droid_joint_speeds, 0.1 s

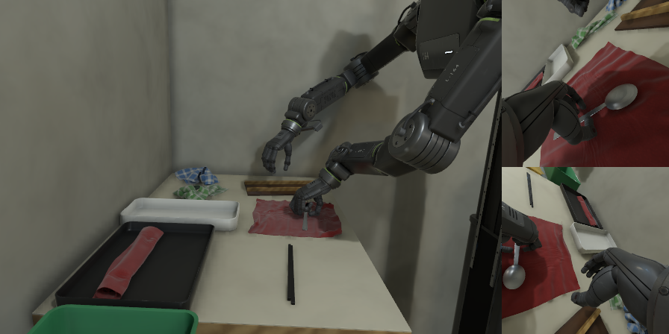R joints 36 61 -70 104 53 -32 8, 454 -229 110, -1 -1 -100, 77 64 -1, 37, tips 13 14 105, 18 64 105, 3 64 105, -11 65 102, -23 66 92. L joints 24 -2 -83 71 -16 -73 90, 380 -107 3, 4 0 -100, -100 -4 -4, 8, tips 15 -25 91, 15 -54 91, 5 -36 62, -8 -34 56, -18 -33 50. Torso joints 933. Base. Camera 483 853 373, 5 -97 -24, -100 -6 2

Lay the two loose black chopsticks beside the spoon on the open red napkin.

[0.00, 0.00, 0.00, 0.00, 0.00, 0.00, 0.00, 0.54, 0.000, 0.000, 0.000, 0.000, 0.000, 0.000, 0.000, 0.000, 0.000, 0.000, 0.000, 0.000, 0.000, 0.000, 0.000, 0.01, 0.05, 0.03, 0.19, 0.03, -0.13, -0.07, 0.90, 0.000, 0.000, 0.000, 0.000, 0.000, 0.000, 0.000, 0.000, 0.000, 0.000, 0.000, 0.000, 0.000, 0.000, 0.000, 0.000, 0.000, 0.000, 0.00]
